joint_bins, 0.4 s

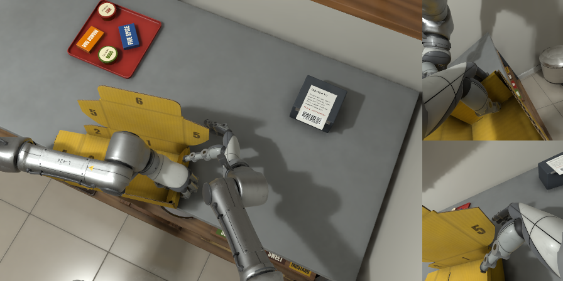R joints 61 64 -78 95 103 -13 60, 723 -204 97, -4 88 -48, 96 -9 -25, 104, tips 9 -10 133, 25 112 135, 6 113 135, -11 113 131. L joints 63 12 -68 85 60 -55 -2, 597 -195 25, 5 1 -100, -15 99 0, 28, tips 15 -27 134, 25 -70 136, 7 -71 135, -11 -73 131. Torso joints 749. Base. Camera 327 -431 1253, 33 16 -93, 42 -91 -1

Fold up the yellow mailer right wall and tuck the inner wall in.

128 128 128 128 128 128 128 255 128 128 128 128 128 128 128 128 128 128 128 128 130 127 128 125 134 129 120 0 131 104 119 126 141 124 128 135 125 128 131 127 128 128 128 128
